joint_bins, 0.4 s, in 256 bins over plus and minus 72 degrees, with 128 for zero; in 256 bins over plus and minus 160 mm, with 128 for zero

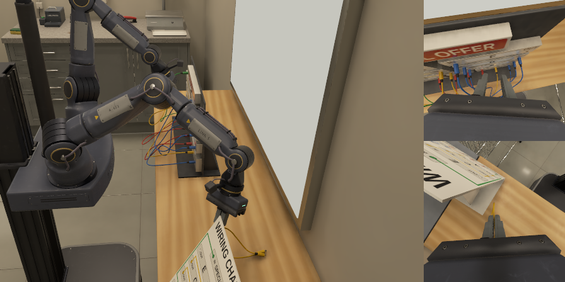R joints -10 64 -65 65 19 71 107, 514 -448 168, -27 -22 -94, -63 78 -1, 3. L joints -50 11 -47 123 -12 22 -5, 445 183 281, 47 -13 -87, -27 -96 0, 30. Torso joints 581. Base. Camera 351 -1246 950, 14 85 -51, 99 -14 4

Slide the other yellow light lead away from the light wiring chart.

111 112 120 130 119 145 128 1 128 128 128 128 128 128 128 69 128 128 128 128
